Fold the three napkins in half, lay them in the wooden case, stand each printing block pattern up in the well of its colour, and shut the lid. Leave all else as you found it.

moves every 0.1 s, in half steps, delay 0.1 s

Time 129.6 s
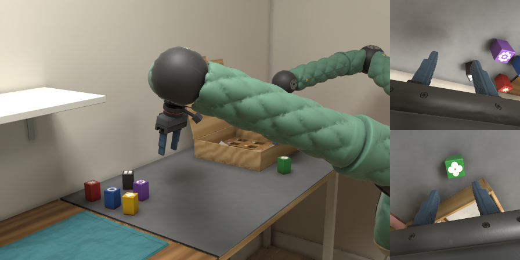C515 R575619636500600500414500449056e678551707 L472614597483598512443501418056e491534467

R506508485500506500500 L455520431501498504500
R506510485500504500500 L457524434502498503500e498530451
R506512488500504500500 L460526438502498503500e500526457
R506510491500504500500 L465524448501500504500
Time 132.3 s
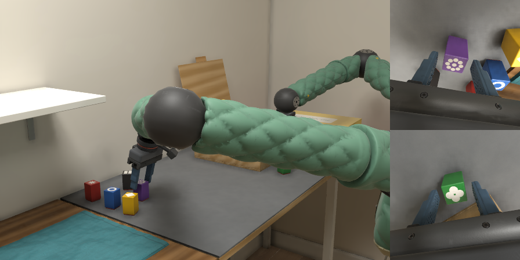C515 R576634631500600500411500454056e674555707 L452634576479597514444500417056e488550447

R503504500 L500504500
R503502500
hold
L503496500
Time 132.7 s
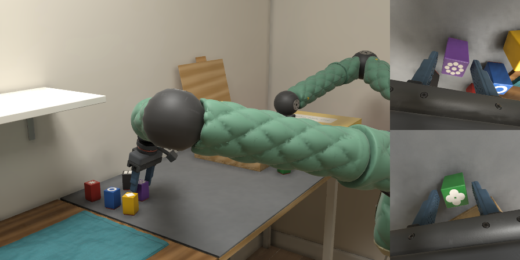C515 R576636631500600500411500454056e673556708 L452636576479597514444500417056e488551447

hold
R500496500501500502471 L503498500500500500471
hold
hold
hold
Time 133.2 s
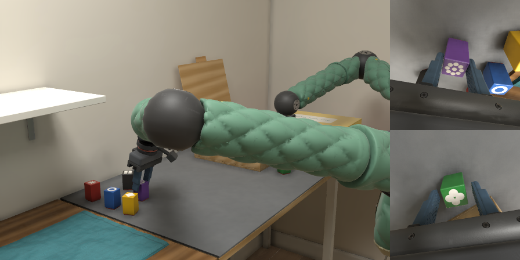C515 R576636631500600501411500454044e673556707 L452636576479597515444500417035e488551447

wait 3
L503496500501500502490
hold
L502496499500500500500
hold
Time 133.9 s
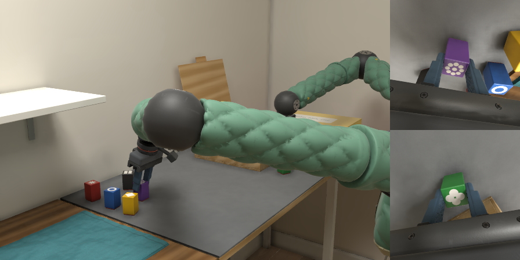C515 R576636631500600501411500454035e673556707 L452636576478596515444500417035e488551447

hold
L503496500
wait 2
R503476500 L503476500e500490513
R504452502 L503456500
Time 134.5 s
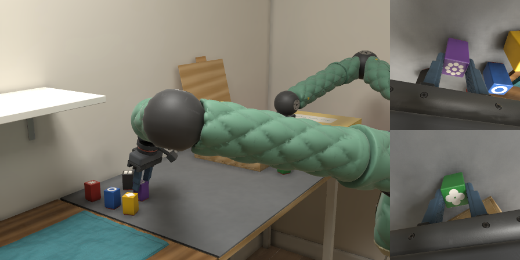C515 R576634631500600501411500454035e674556707 L452635576479597515444500417035e488550447

R504436502500498500500 L503440500
R504434505499494498500e509476496 L504440499
R500436520500492500500e518480497 L510444510
R500446536500490500500e524490499 L521452524
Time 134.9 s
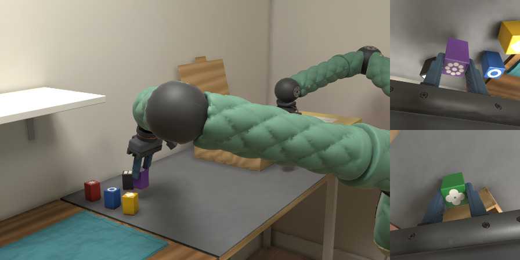C515 R576623632500600500412500452035e676551707 L452624576479597515444500417035e490547446

R498454557500488500500e530502502 L538458539500502500500
R496458574500486500500e536506505 L547458552
R498466582500484500500e536512505 L552464558500502500500
R496476586500484500500e532516506 L553472560500504500500
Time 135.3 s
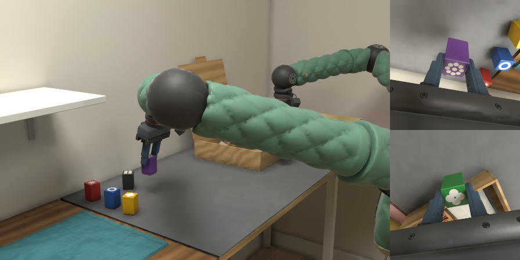C515 R575614645500600500417500444035e684550707 L460616585479597515443500418035e490542451

R495484589500484500500e526520505 L548480556
R493490593501484502500e521520504 L543486556500502500500
R492494594501484502500e519522505 L539490554
R493494599503484500500e514518505 L538488556500502500500
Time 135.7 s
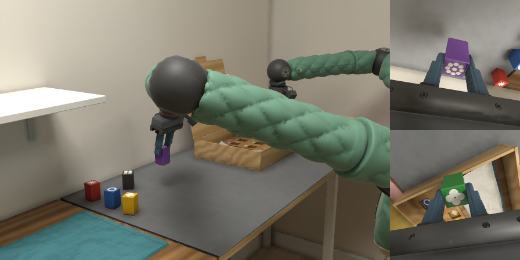C515 R574611664500600500424500435035e692553708 L469613597479597515442500419035e490537463

R491496600502484499500e509520506 L538490556
R490496599500486500500e500514503 L537490555
R488496590500488500500 L535494552
R490494579503490500500 L531494550
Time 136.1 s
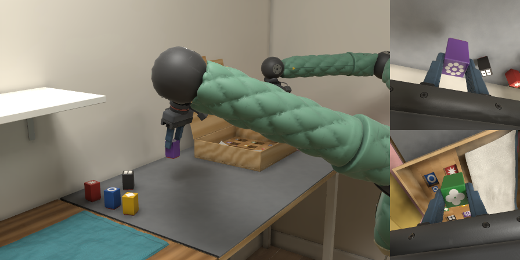C515 R572611685500600499432499427035e696557708 L477612609479597515441500419035e490534475

R488498567503492500500 L527496545e502496559
R488502560501492502500 L527496542
R487510553501494502500 L525496539501502502500
R486514551503496500500 L524496537
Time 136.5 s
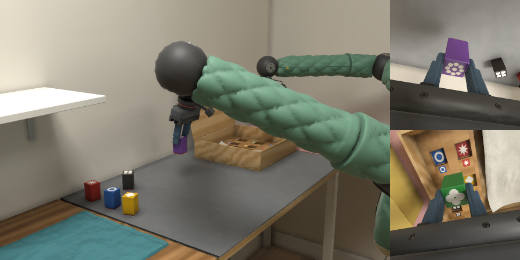C515 R569612700500600500437500423035e696559709 L483611619479597515441500419035e491532486

R487520545503496500500 L522498536
R489522539501496502500 L520498533
R493524528e480510503 L519498528
R496522518500498500500e481506502 L515496523
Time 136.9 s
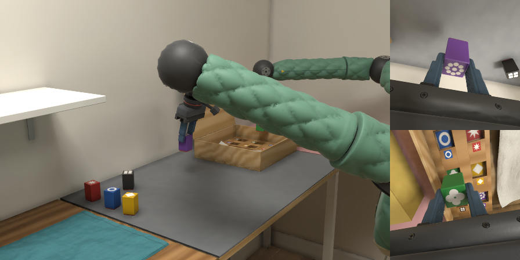C515 R567617710499600500439500421035e694561709 L487612627479597515440500420035e492531494

R498524507 L513494520
R499528498 L511496517e504504535
R500530497 L511496514e503504533
R500530497 L510496513e500508530
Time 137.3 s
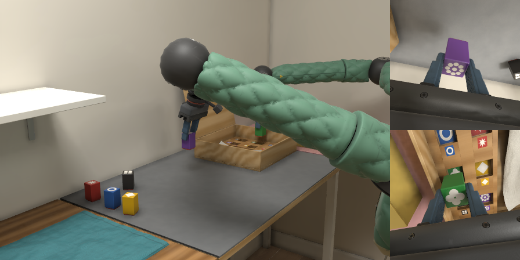C515 R566624712500600500440500420035e693563710 L490611632479597515440500420035e493530500

R500526497 L507496510500502500500e499510526
R500518497 L505498506e500510523
R500508497
hold
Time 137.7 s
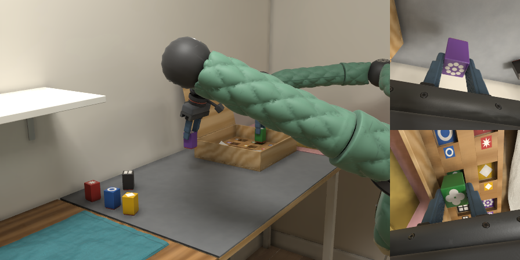C515 R566629712500600500440500420035e693565710 L491612634479597515440500420035e493530502

hold
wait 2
R499496496 L499496496
hold
hold
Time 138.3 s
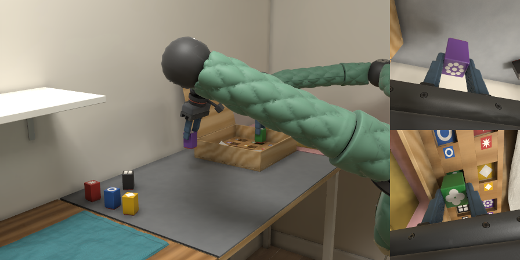C515 R566629711499600500440500420035e693565710 L491611634479597515440500420035e493530502

hold
R500498497
R501498494 L500498497
R501500494
R499500496
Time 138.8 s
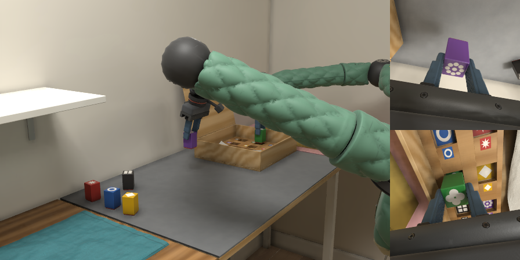C515 R566630711499600500440500420035e693565710 L491612634479597515440500420035e493530502

R500502497
R500502497
R500504497
R500504497
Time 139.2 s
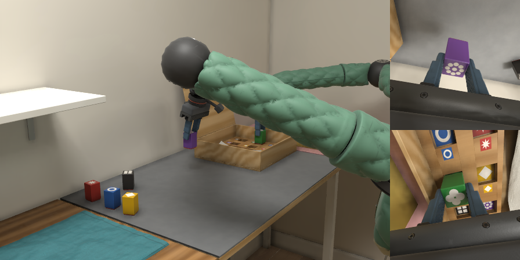C515 R566631711499600500440500420035e693565710 L491612634479597515440500420035e493530502

R502506499
R502506499
R500506497
R500502497
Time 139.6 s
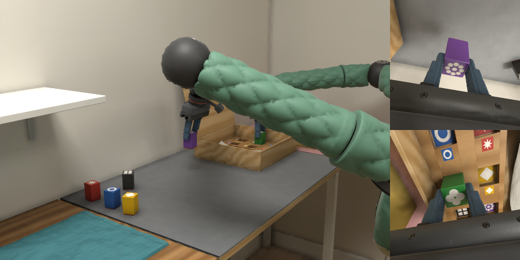C515 R566633711499600500440500420035e693566710 L491612634479597515440500420035e493530502

R500500497
hold
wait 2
R500496497500500500510
R500496497500500500505
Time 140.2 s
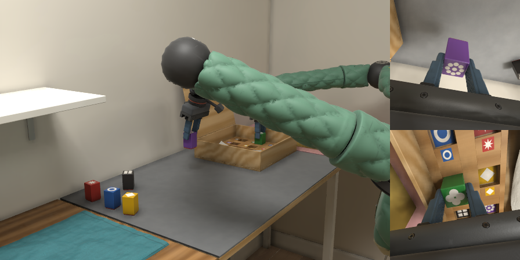C515 R566634711499600500440500420035e693567710 L491612634479597515440500420035e493530502

hold
hold
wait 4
R500484497 L503496500
R500472497 L506496505
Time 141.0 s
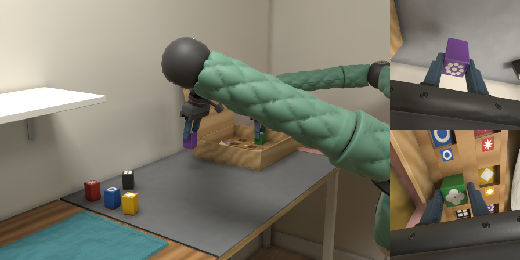C515 R566634711500600500440500420040e693566710 L491612634479597515440500420035e493530502

R500458497 L509496511
R503452498 L513496517
R512444499e498482497 L520498530
R524440502 L528498544
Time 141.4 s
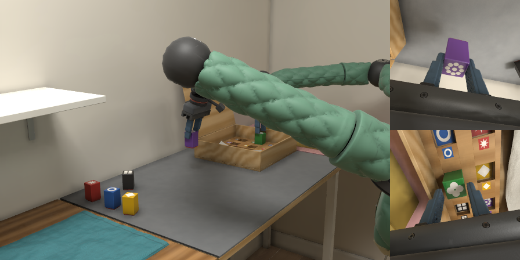C515 R566626711499600500440500420040e693565710 L492611637479597515440500420035e494530504

R536436505 L535498556e516508573
R548436506500502500504 L543496566e521508583
R560436509 L546496570e523510586
R569440510500500497511 L546496570e524514587
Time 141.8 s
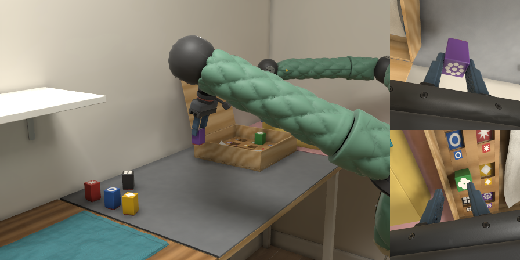C515 R573614712499600500439500421041e701561709 L500612649479597515440500420035e497530517

R580442512 L546496573e528516589
R589442515500500500510 L548496576e532518591
R596446517 L551496577e536520593
R596448517500500500508 L554496580e539524594
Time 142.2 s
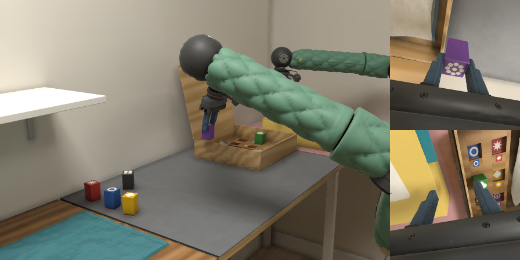C515 R589603715500600500439500421062e715561707 L509612665479597515440500420035e503530533

R587456514 L550496575e541524590
R577460512500500497505 L547498575e542528588
R569464508 L547500575e546530590
R563466507500500500505 L551504580e552536594
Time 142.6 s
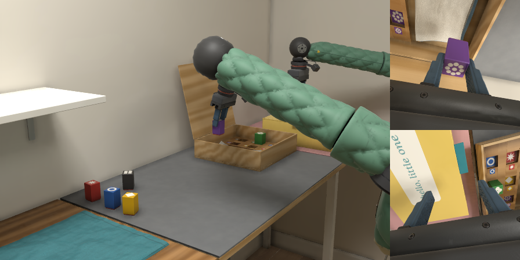C515 R608594719500600500439500421075e731565703 L520611681479597515440499420035e512533549

R559470505 L555510581e557540595
R556472505500500500504 L555514581e561546597
R552474503 L550520575e561548589
R547474502 L544522567e556550580
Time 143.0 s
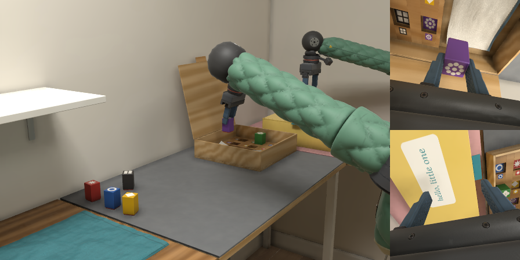C515 R621588721499600500439500421084e740568700 L531614699479597515440499420035e522538566

R536480500 L533522550e546546563
R524484499 L522522531e534542547
R516486498 L508524514e520536530
R510488497 L504526502
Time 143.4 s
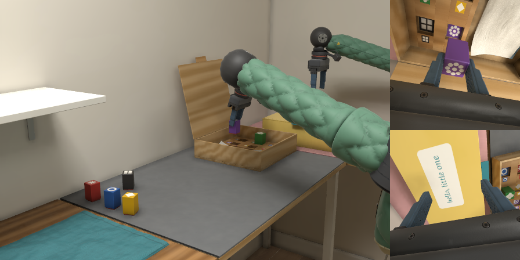C515 R629584722500600500439500421084e746570698 L538620711479597515440500420035e531545578

R509490498 L500530497502500499500
R507492500 L499532496
R506494498 L498526497
R503494498 L500518497
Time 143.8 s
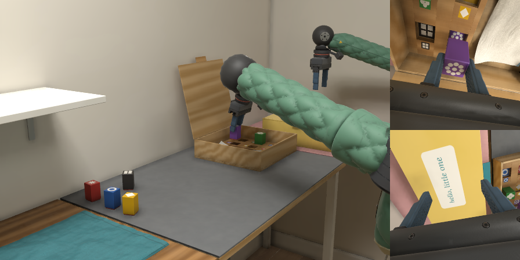C515 R631583722500600500439500421084e747571697 L539626711480597516440500420035e530547579

L502508496
L502502496
hold
hold
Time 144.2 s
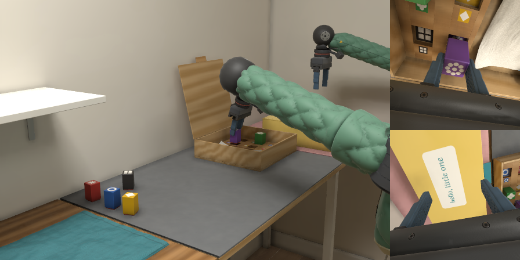C515 R631583722500600500439500421084e747571697 L539630711480597516440500420035e530549579

hold
L500498497
L502502499
L503502498
L502502496
L500502497
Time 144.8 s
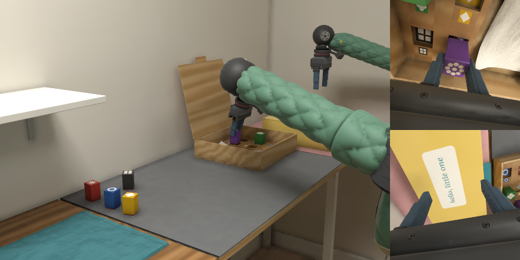C515 R631583722500600500439500421084e747571697 L539631711480597516440500420035e530549579

L500504497
L500504497
L500506497
L500506497
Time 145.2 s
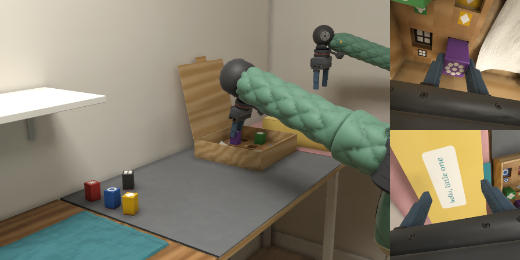C515 R631583722500600500439500421084e747571697 L539632711480597516440500420035e530550579

L500506497
L500502497
L500500497
hold
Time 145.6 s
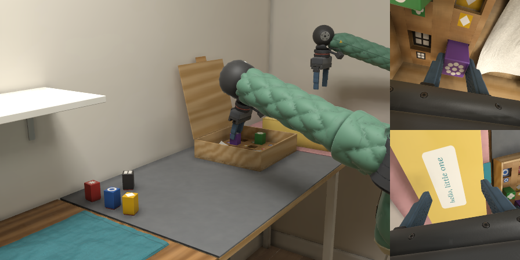C515 R631583722500600500439500421084e747571697 L539634711480597516440500420035e530551580

hold
L500498497500500500510
L500498497500500500506
hold
hold
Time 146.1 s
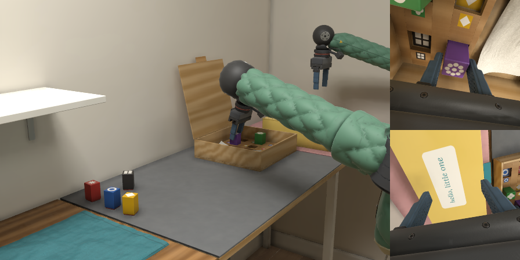C515 R631583722500600500439500421084e747571697 L539634712480597516440500420041e530551580

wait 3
L502488496
L502478496
L502470496
L504468495
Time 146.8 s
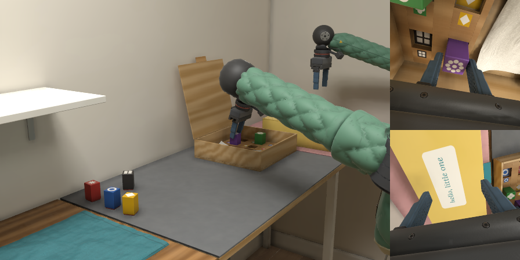C515 R631583722500600500439500421084e747571697 L539631711480597516440500420041e530550579

L504466495
L502468493
L497468487
L491468479500498500503
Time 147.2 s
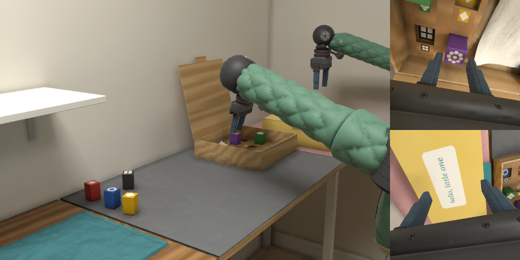C515 R631583722500600500439500421084e747571697 L539626711480597516440500420041e530547578

L480468467500496500500
L474470457500496500500e484484479
L467472447500494500500
L462472441500492500504
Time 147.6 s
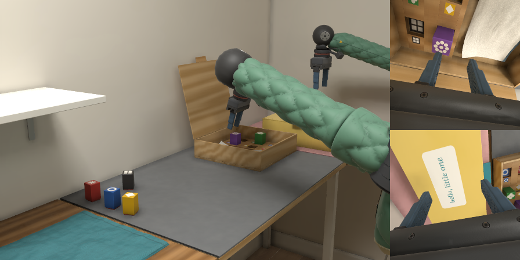C515 R631583722500600500439500421084e747571697 L535620704479597515442500419044e526542573

L458480439500492500500
L457486440500492500500
L455490438500492500500
L453494435500490500500
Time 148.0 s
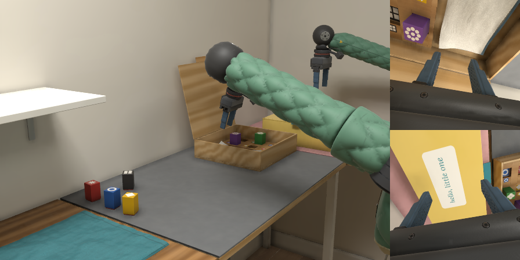C515 R631583722500600500439500421084e747571697 L526617692478596514447500415048e519537562

L450498432500490500500e471496459
L445498429499488498504e472496456
L438496422499486498500
L435496419500484500505
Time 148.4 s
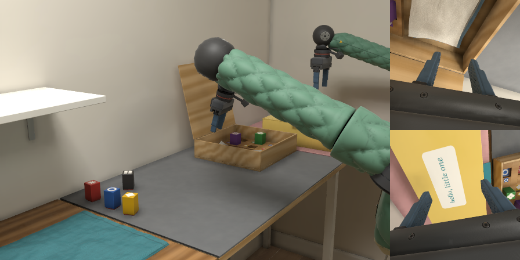C515 R631583722500600500439500421084e747571697 L515617677477597512454501411048e511533549

L431496417498484501500
L429498414498484501500e471498442
L429496414500484500500e472498441
L429496414500484500500e471502439
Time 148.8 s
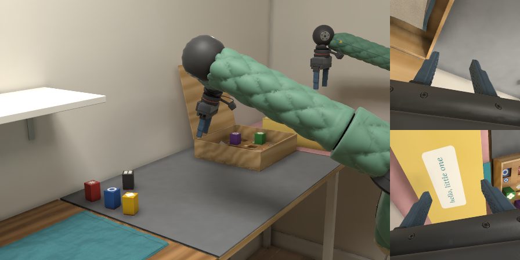C515 R631583722500600500439500421084e747571697 L500617660476597510464500407053e504531534

L427498412500482500500e471508439
L429498414500482500503e475508441
L428496416500484500500e477508444
L435496421500484500500e481508449
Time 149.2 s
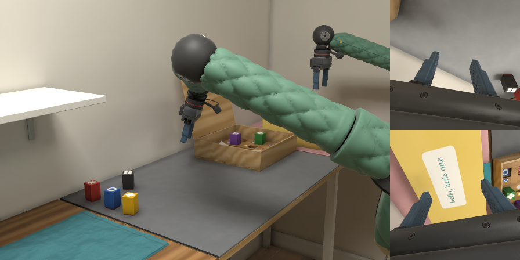C515 R631583722500600500439500421084e747571697 L485617642475597507476500403053e498530517

L436496423500484500500e482510451
L441498429499486498500e484514457
L442496434500488500500e486512463
L445498439500488500500
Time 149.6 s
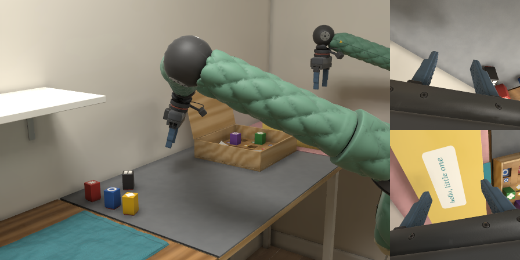C515 R631583722500600500439500421084e747571697 L470617626475597504488501401056e493530501

L452498444498490501500
L454500447498490501500
L453504448500492500500
L452510451500492500500e491516479
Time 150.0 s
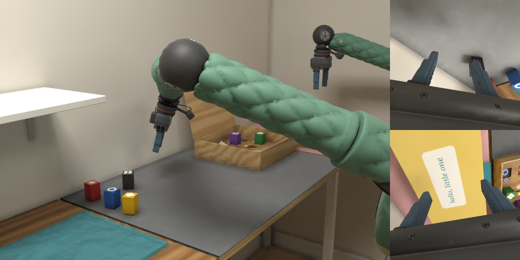C515 R631583722500600500439500421084e747571697 L460617615474597501495500400056e491532491

L452512451500492500500e492514483
L455512454500492500500
L459514456500492500500
L461516459500492500500e484538482
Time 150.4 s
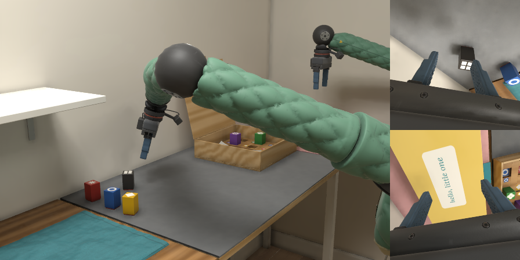C515 R631583722500600500439500421084e747571697 L451620606474597500500500400056e490533486

L465512464500494500500e479550483
L468512469500494500500e483542488
L476510475
L485506484501498502500
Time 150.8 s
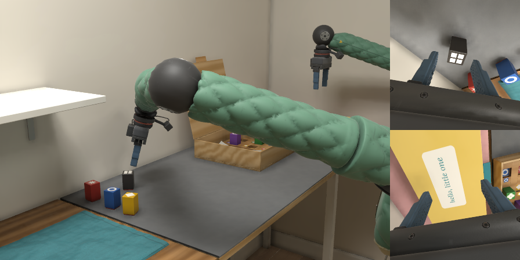C515 R631583722500600500439500421084e747571697 L444624599475597499505500400056e487541479

L493502490
L498500494500498500500
hold
L500498497
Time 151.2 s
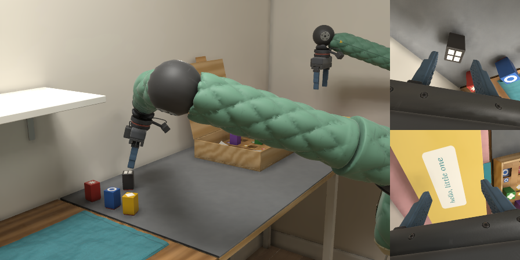C515 R631583722500600500439500421084e747571697 L443624598474597499506500400056e487541479

L500498497
L496510498
L490524497
L488532497
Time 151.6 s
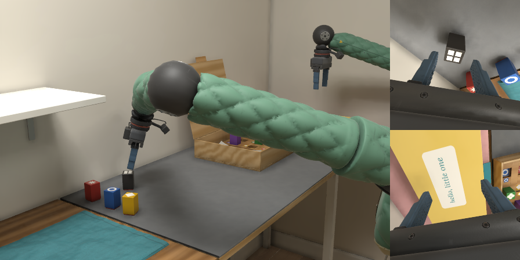C515 R631583722500600500439500421084e747571697 L441627598474597499506500400056e486543479

L489530499
L492526499
L493520498
L495514496
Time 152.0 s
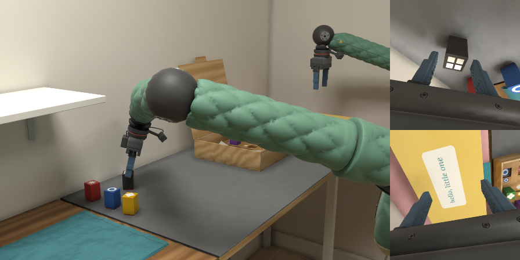C515 R631583722500600500439500421084e747571697 L440633598474597499506500400056e485545480

L498512497
L498508497
L499506498
hold
